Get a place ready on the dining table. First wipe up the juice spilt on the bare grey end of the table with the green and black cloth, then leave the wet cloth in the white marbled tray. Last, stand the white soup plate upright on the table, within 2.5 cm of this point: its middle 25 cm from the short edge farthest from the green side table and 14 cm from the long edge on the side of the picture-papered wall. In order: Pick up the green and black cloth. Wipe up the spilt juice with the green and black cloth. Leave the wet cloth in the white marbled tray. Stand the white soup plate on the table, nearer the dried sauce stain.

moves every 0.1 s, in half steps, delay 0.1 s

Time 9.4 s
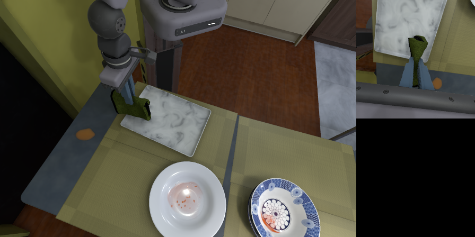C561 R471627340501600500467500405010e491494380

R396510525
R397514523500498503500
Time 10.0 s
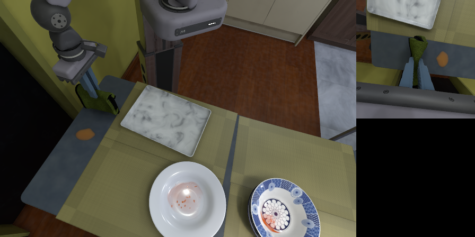C561 R438631349501600500468500405010e474500382

R481504505
hold
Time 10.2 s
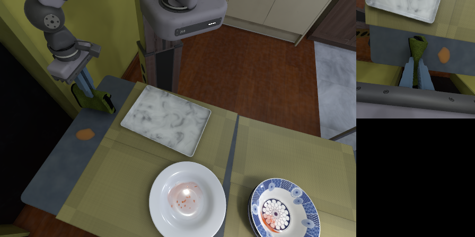C561 R434632349500600500468500405010e471501382

R500500500
hold
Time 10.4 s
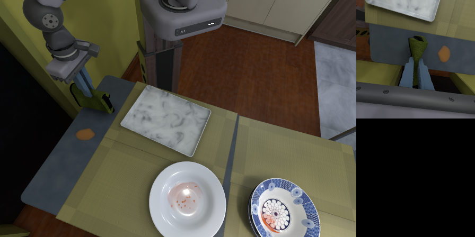C561 R434632350500600500468500405010e471502382

hold
hold
